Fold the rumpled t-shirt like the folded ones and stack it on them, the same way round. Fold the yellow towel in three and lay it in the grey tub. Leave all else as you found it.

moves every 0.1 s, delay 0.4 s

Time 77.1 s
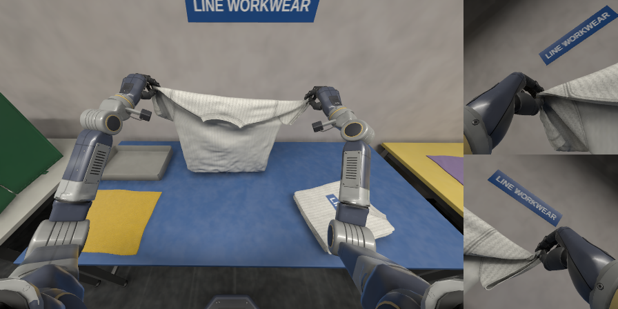C542 R576566396483549585490413548000t511553618i521558626m503561626r488553622l472554609e580616283 L428556392516549586491587452000t517447619i523438627m504444625r487450622l473447609e399602276 E500542

R500511480497499499500 L500513478497501501500
R501512480497498499500 L500513478497501501500
R501512479497498500500e501508485 L500513478496501501500e497507482
R500513479497499500500e500508485 L500515477496502501500
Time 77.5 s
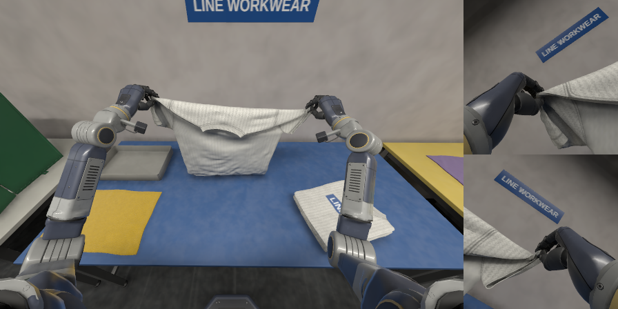C542 R577572387482553583488415552000t511553618i521558626m503561626r488553622l472554609e580621277 L428562383517553583489585448000t517447619i523438627m504444625r487450622l473447609e398607268 E500542

R500514480496499499500 L500515477496502501500
R500514480496499499500 L500515478496501500500
R501514480497498499500 L500515478497501500500
R501514480497498499500 L501516478497502501500
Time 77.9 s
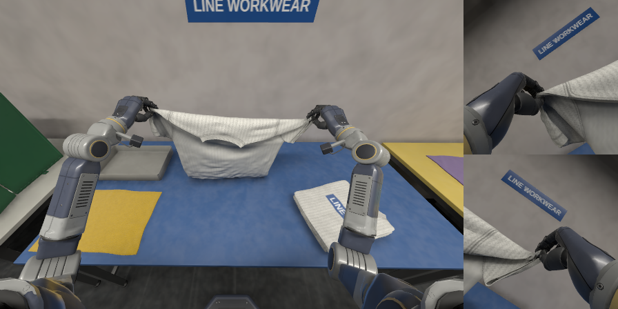C542 R577578378481557580487418555000t511553618i521558626m503561626r488553622l472554609e579625270 L428568373517557580487582444000t517447619i523438627m504444625r487450622l473447609e397612260 E500542

R501513479496499499500 L500516478496502501500
R500513479496499499500 L500516478496501501500
R500514480496499499500 L500515478496501501500
R500514480496499499500 L500516477496502501500e505507480
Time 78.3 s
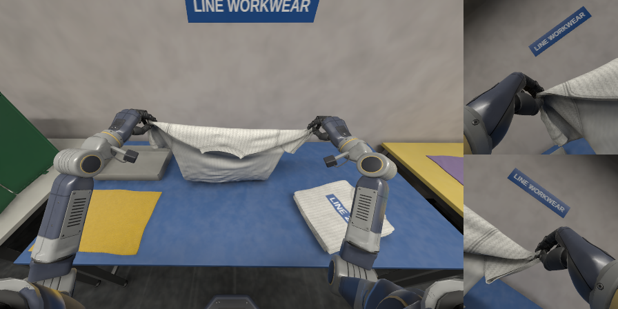C542 R577585369480562576484421559000t511553618i521558626m503561626r488553622l472554609e577629263 L428577362518562577485579440000t517447619i523438627m504444625r487450622l473447609e400617251 E500542

R501514480497498499500 L500516478496502501500
R500514480497498499500 L500515478496501501500
R501514480496499499500 L500516478496501501500
R501513481496499499500 L500515479497502501500
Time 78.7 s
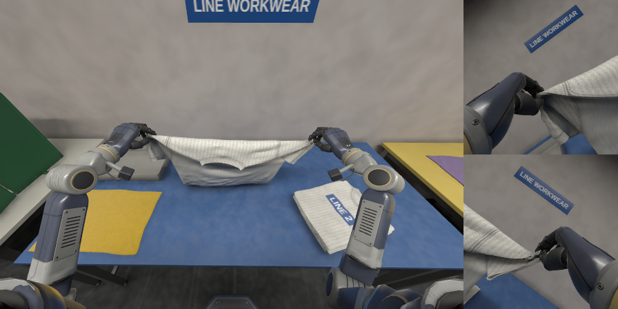C542 R577592360480566572482425564000t511553618i521558626m503561626r488553622l472554609e574632257 L428584353519566573483575436000t517447619i523438627m504444625r487450622l473447609e403622242 E500542

R500508488 L500508487
hold
L500500499499500500500
hold
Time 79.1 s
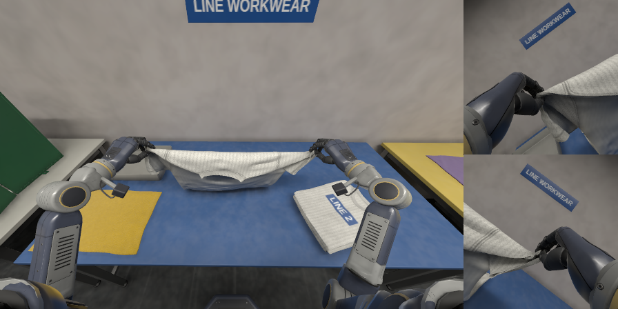C542 R577598352480570568479429567000t511553618i521558626m503561626r488553622l472554609e570635251 L428592343519570569481571433000t517447619i523438627m504444625r487450622l473447609e410627234 E500542

hold
hold
hold
L499499499
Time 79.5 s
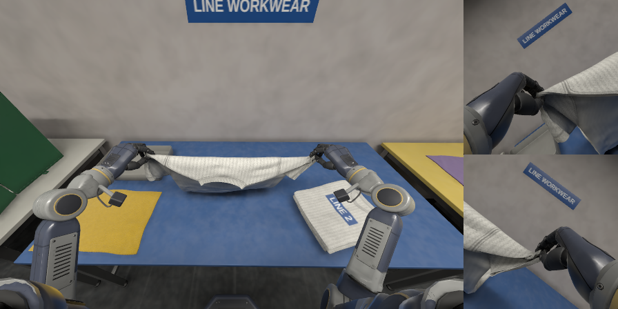C542 R577599351480571568479429567000t511553618i521558626m503561626r488553622l472554609e570635251 L428593343519571568481571432000t517447619i523438627m504444625r487450622l473447609e411627233 E500542

R499499499
hold
R500500499
hold
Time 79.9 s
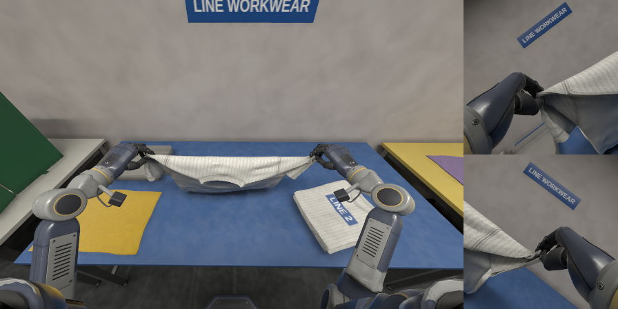C542 R577599351480571568479429567000t511553618i521558626m503561626r488553622l472554609e570635251 L428592343519571568481571432000t517447619i523438627m504444625r487450622l473447609e410627233 E500542

hold
hold
hold
hold
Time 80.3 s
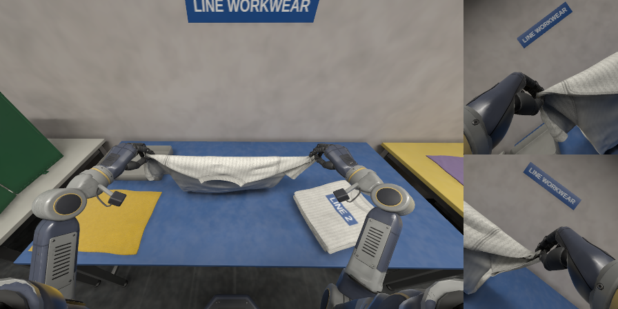C542 R577599351480571568479429567000t511553618i521558626m503561626r488553622l472554609e569635251 L428592343519571568481571432000t517447619i523438627m504444625r487450622l473447609e410627233 E500542

hold
R500499500 L500499499
R500499501 L500499501 B498500500
R500499503 L499499503 B496500500
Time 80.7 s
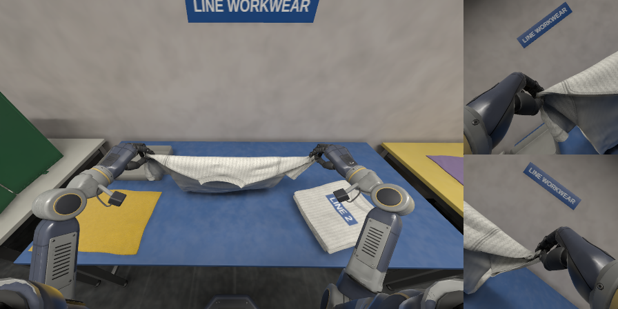C542 R577599351480571568479429567000t511553618i521558626m503561626r488553622l472554609e569635251 L428592343519571568481571432000t517447619i523438627m504444625r487450622l473447609e410627233 E500542

R500499504 L499499504 B494500500
R500499505 L500499505 B493500500
R500499507 L500499507 B491500500
R500499509 L500499509 B490500500
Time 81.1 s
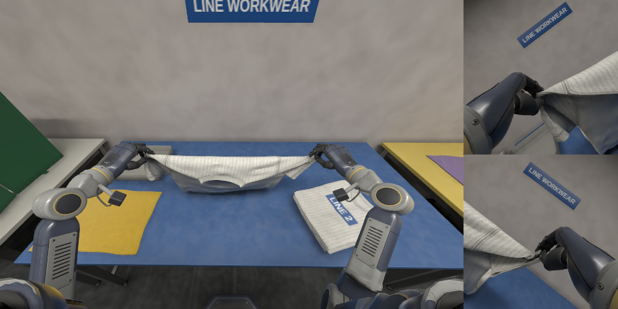C542 R577599352480571568479429568000t511553618i521558626m503561626r488553622l472554609e570635251 L428592343519571568481571432000t517447619i523438627m504444625r487450622l473447609e410626234 E500542

R500500511 L500499510 B489499500
R500499512 L499499511 B487499500
R501499512 L500499512 B486500500
R501499512 L500499512 B486500500
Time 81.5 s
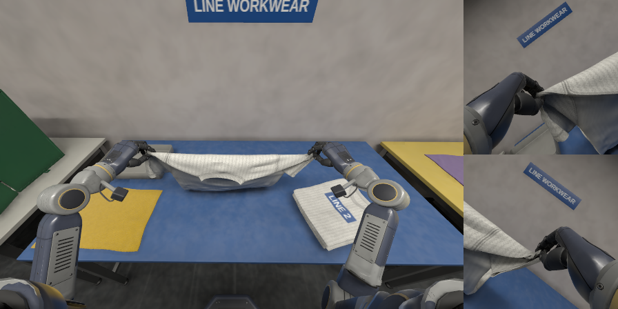C542 R576599355480571568479429568000t511553618i521558626m503561626r488553622l472554609e571634253 L428592347519571568481571432000t517447619i523438627m504444625r487450622l473447609e407625236 E500542

R499499513 L498499513 B485499500
R499499515 L499499515e491492511 B484499500
R500499515 L500499515 B484500500
R500500514 L500499514 B485500500
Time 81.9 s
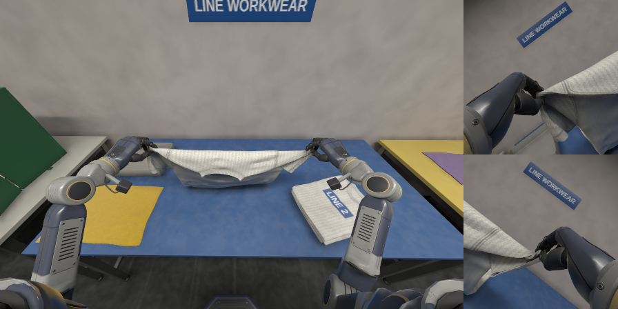C542 R576599361480571568479429568000t511553618i521558626m503561626r488553622l472554609e573632256 L427592353519571568480571432000t517447619i523438627m504444625r487450622l473447609e404623240 E500542

R499499515 L499499514 B485499500
R499499515 L499499515 B484499500
R500499514 L500499514 B484500500
R501499512 L500499512 B485500500
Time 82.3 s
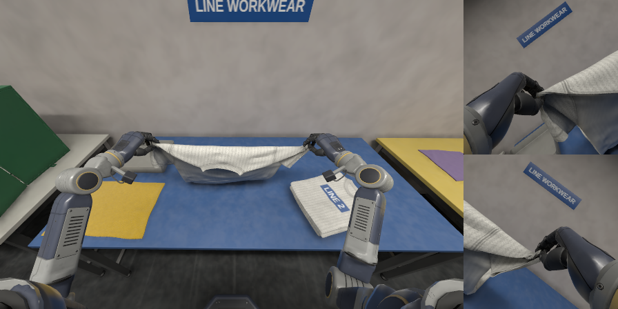C542 R576599368479571568479429568000t511553618i521558626m503561626r488553622l472554609e575630261 L427592360519571568480571432000t517447619i523438627m504444625r487450622l473447609e401620245 E500542

R500499512 L499499512 B486499500
R499500512 L500499512 B487499500
R500499512 L500499512 B488500500
R501499510 L500499510 B489500500
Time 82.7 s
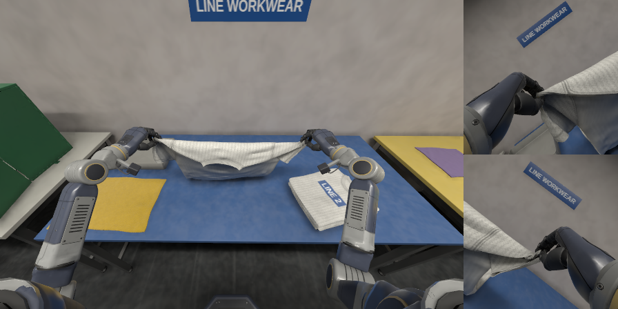C542 R575599376480571568479429568000t511553618i521558626m503561626r488553622l472554609e577628266 L427592367519571568481571432000t517447619i523438627m504444625r487450622l473447609e400617251 E500542

R500499508 L500500508 B490500500
R499499506 L499499506 B492500500
R500499505 L499499505 B494500500
R501499504 L500499504 B495500500
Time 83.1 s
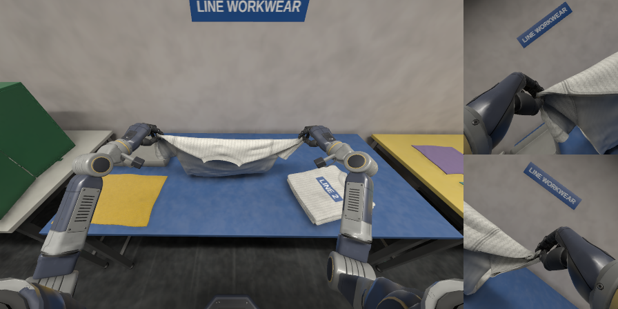C542 R575599381480571568479429568000t511553618i521558626m503561626r488553622l472554609e578626269 L426592373519571568481571432000t517447619i523438627m504444625r487450622l473447609e399615255 E500542

R501500503 L500499503 B496500500
R500499501
hold
hold
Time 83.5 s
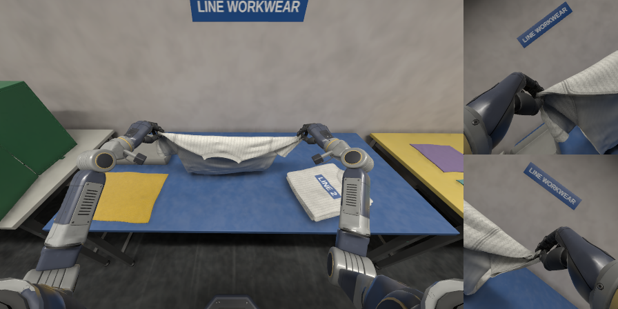C542 R575599385480571568479429568000t511553618i521558626m503561626r488553622l472554609e579625271 L426592376519571568481571432000t517447619i523438627m504444625r487450622l473447609e399614258 E500542

hold
hold
hold
hold
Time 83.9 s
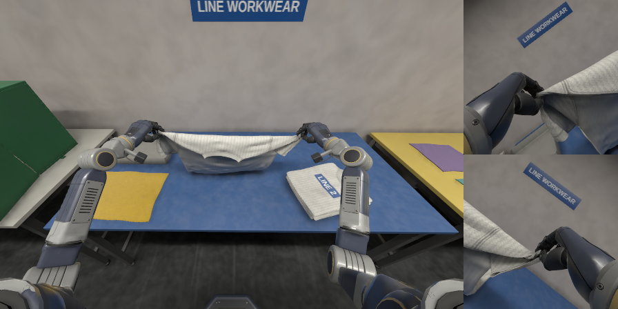C542 R575599385480571568479429567000t511553618i521558626m503561626r488553622l472554609e579625271 L426592376519571568481571432000t517447619i523438627m504444625r487450622l473447609e399614258 E500542

hold
hold
hold
hold
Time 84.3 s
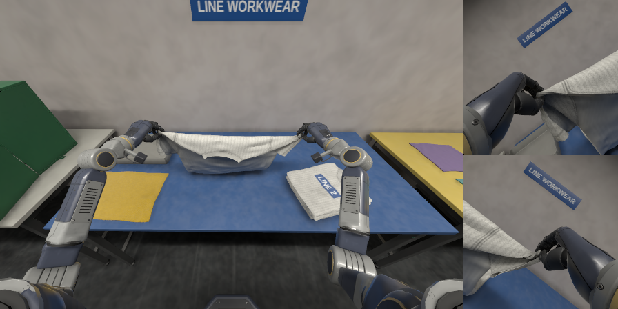C542 R575599385480571568479429567000t511553618i521558626m503561626r488553622l472554609e579625271 L426592376519571568481571432000t517447619i523438627m504444625r487450622l473447609e399614258 E500542

hold
hold
hold
hold
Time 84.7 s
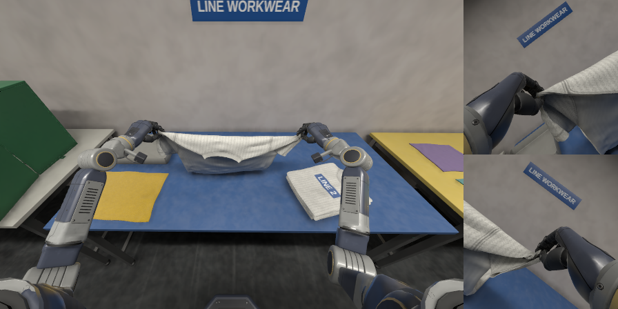C542 R575599385480571568479429567000t511553618i521558626m503561626r488553622l472554609e579625271 L426592376519571568481571432000t517447619i523438627m504444625r487450622l473447609e399614258 E500542

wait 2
R501505491498500499500 L500506490498501501500
R501511483497499499500 L501513482497501501500
R501513480496499499500 L501515478497501501500
R501513479496499499500 L501515478496501501500
R500514480496498499500 L501516479495501501500
R501515482496498499500 L501516480496502502500
R501514482496499498500 L501516480496502502500
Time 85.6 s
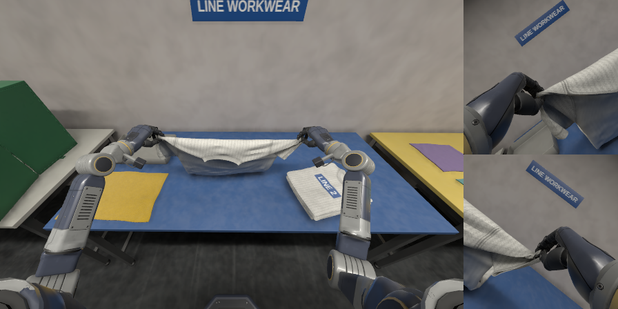C542 R575603379480574565478432570000t511553618i521558626m503561626r488553622l472554609e578627267 L426597370519573565479568430000t517447619i523438627m504444625r487450622l473447609e400617253 E500542

R501514481496499498500 L501516480496501501500
R501514480496499499500 L501516479496501501500e505506484
R501514480495498499500 L500516479495502501500e505505484
R501514481495498499500 L500516479495502501500e508506486
